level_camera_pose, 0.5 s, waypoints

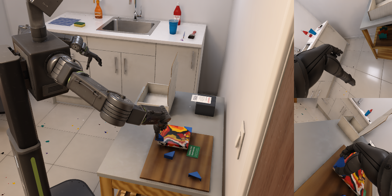R 68 862 1101, 0 100 0, 6 0 100, 36, tips 13 15 105, 20 62 105, 5 64 105, -8 34 54, -18 34 48. L -332 790 1715, 0 100 0, -80 0 -60, 81, tips 13 10 103, 18 -89 104, 3 -90 105, -11 -90 102, -24 -88 86. Base. Camera 1763, 1 51 86, 100 -2 0
R517716525500600500506500600036t500500500i500500500m500500500r500500500l500500500 L417697679500600500420500440081t500500500i500500500m500500500r500500500l500500500 B500500500

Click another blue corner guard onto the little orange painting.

R517718526500600500508500600033t500502499i499500500m500498500
